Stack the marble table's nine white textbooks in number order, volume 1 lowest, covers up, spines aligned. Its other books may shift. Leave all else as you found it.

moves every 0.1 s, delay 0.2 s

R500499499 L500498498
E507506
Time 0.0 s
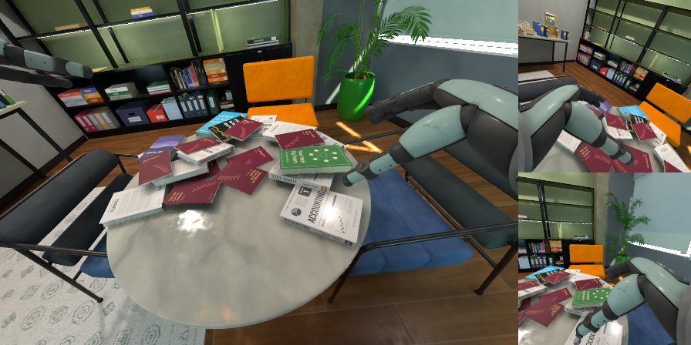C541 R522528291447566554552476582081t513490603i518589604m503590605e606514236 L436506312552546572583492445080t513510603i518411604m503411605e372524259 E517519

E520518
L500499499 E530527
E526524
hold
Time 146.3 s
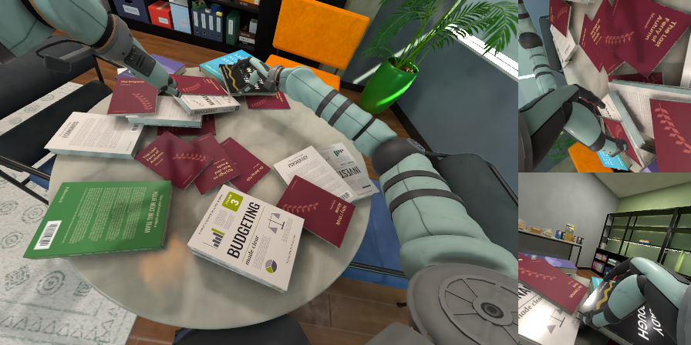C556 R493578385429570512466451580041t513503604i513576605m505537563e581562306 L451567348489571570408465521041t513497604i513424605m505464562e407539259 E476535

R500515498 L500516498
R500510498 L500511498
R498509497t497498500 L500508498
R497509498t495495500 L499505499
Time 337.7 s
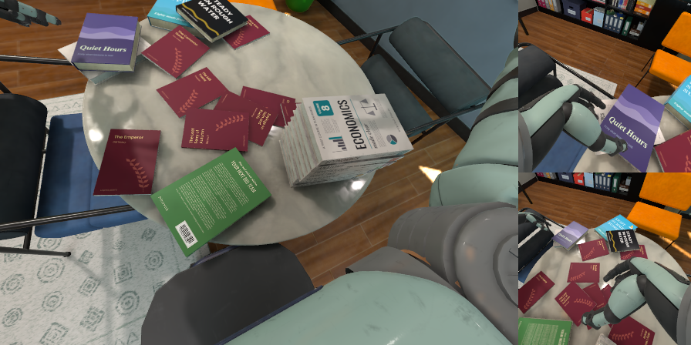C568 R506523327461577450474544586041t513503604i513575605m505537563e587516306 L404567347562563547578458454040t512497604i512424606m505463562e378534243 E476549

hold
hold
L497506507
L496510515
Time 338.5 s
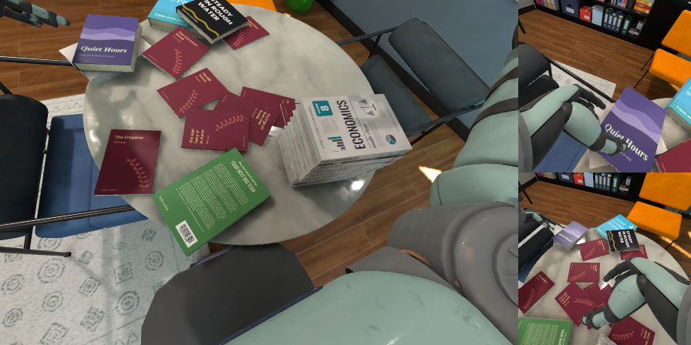C568 R506523327461577449474544586041t513503604i513575605m505537563e587517307 L402572355562563546578457453040t512497604i512424606m505463562e382537248 E476549

L497522516
L500521508
L504516504
L508510502501500500500
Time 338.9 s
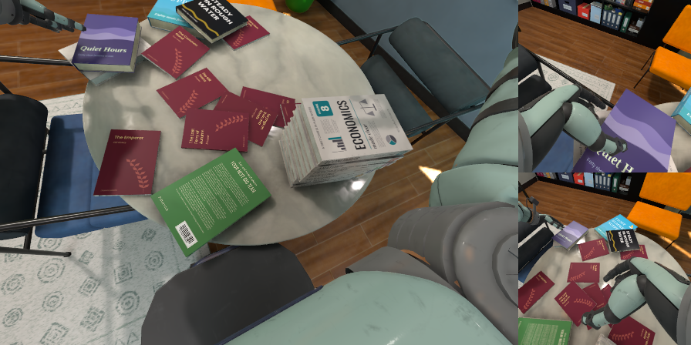C568 R506523327461577449474544586041t513503604i513575605m505537563e587517306 L401580363563563546577457453040t512497604i512424606m505463562e391543257 E476549

L512505502500502500500
L515502502499503499500
L518500502499503499500
L520500502499504499500i500502500
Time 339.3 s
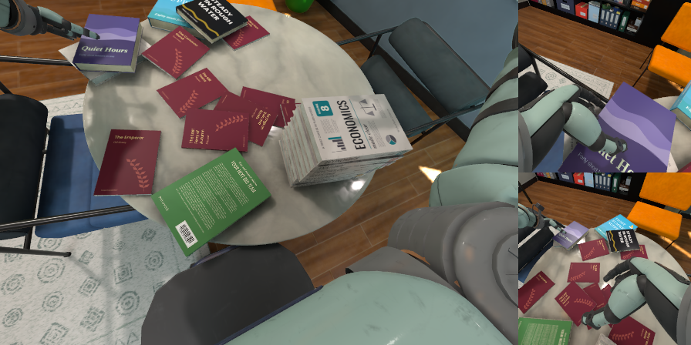C568 R506523327461577449474544586041t513503604i513575605m505537563e587517306 L406584364564563545576457452041t512497604i512423605m505463562e392546258 E476549

L520501501499505499500
L519500500499505498500
L519500500499505498500i501502500
L520500500500504499500
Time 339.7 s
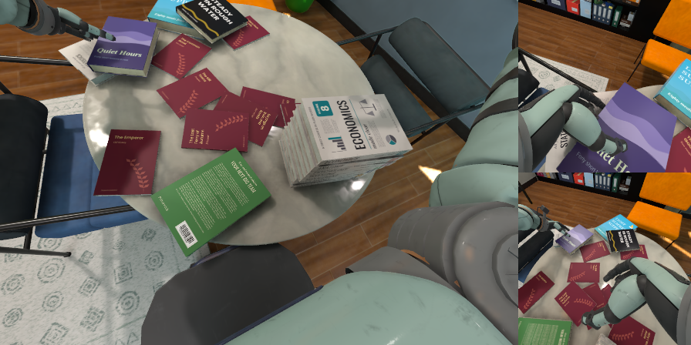C568 R506523327461577449474544586041t513503604i513575605m505537563e587517306 L415583364567562540573455448041t512497604i512424605m505463562e394546260 E476549

L519500500500504499500
L517501500499504499500e506495506
L513501500499503499500
L508501500499502499500
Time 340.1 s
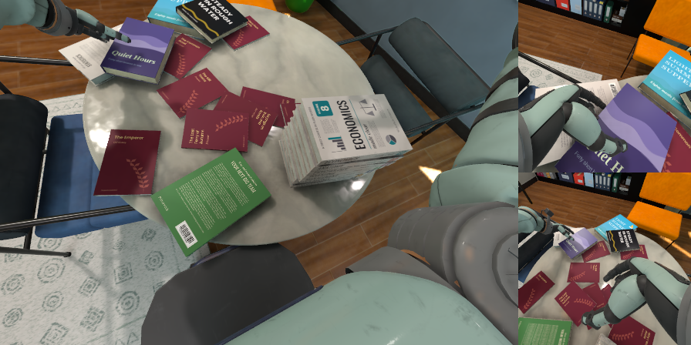C568 R506523327461577449474544586041t513503604i513575605m505537563e587517306 L424583364571561535568454444040t513497604i513425605m505463562e395546261 E476549

L503500501i499500500
L500501501500501499500
Li500499500
hold
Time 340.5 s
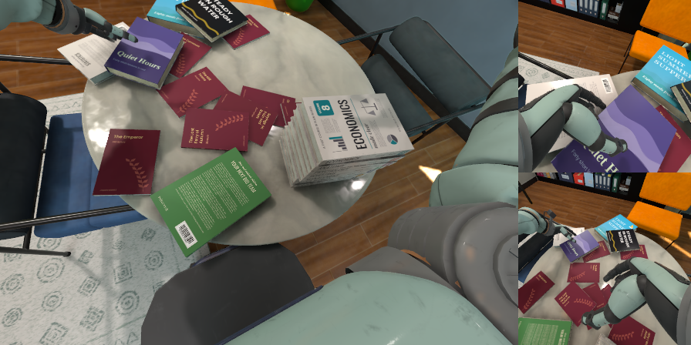C568 R506523327461577449474544586041t513503604i513575605m505537563e587516306 L428582363572561533567453442040t512497604i513425605m505463562e396544262 E476549

hold
L497501500
L494501498
L493502493
L494503488
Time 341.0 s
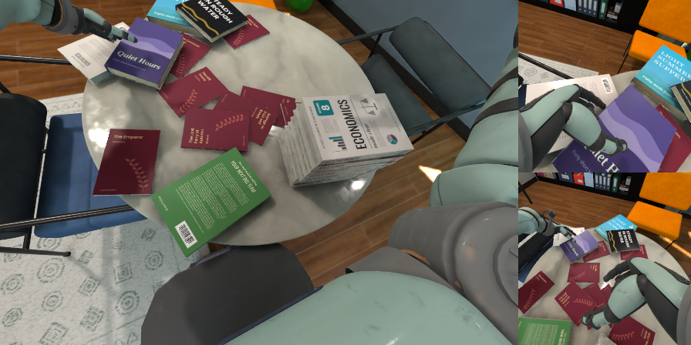C568 R506523327461577449474544586041t513503604i513575605m505537563e587516306 L427582363572561533566453442041t512497604i513424605m505463562e396545262 E476549

L499503488
L505502490500501500500
L512503491500502500500
L517504491499503500500
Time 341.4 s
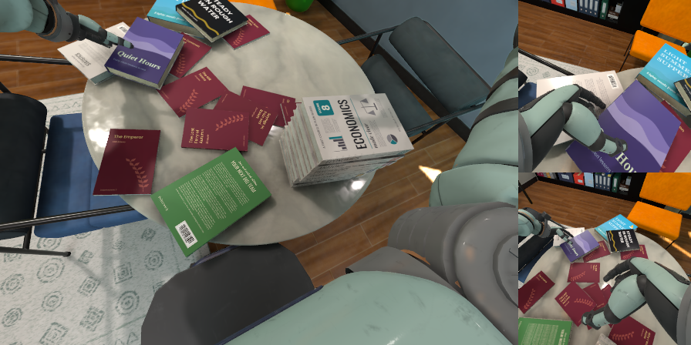C568 R506523327461577449474544586041t513503604i513575605m505537563e587516306 L427583358572561533566453442041t512497604i513424605m505463562e392545258 E476549

L518504491499503500500
L518504491500503500500i499502500
L517506492500503499500
L518507493500503499500
